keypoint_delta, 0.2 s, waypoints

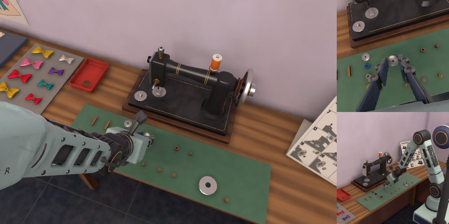R -35 660 330, 25 81 54, 93 -5 -36, 26. Base. Camera 750, 5 84 54, 100 -6 0

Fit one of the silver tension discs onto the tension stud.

R494504502536475516487477535 B500500500
